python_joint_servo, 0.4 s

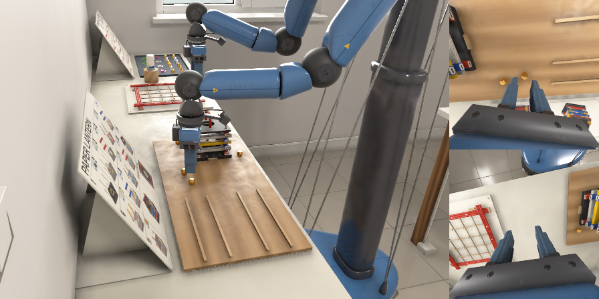R joints 19 7 104 0 -111 -19, 451 -343 169, 1 0 -100, 0 100 0, 45. L joints -12 22 65 0 -88 -3, 557 113 74, 0 0 -100, 26 97 0, 27. Torso joints 805. Base. Camera 721 1027 611, -24 -85 -47, -97 25 3
right.servo_j([0.333, 0.123, 1.813, 0.005, -1.931, -0.334])
right.gripper.move(0.045)
left.servo_j([-0.210, 0.389, 1.140, 0.005, -1.528, -0.052])
left.gripper.move(0.027)
torso.move(0.805)
base.move(0.000, 0.000, 0.000)

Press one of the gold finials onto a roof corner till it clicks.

right.servo_j([0.333, 0.123, 1.812, 0.005, -1.931, -0.334])
left.servo_j([-0.211, 0.397, 1.061, 0.004, -1.451, -0.056])
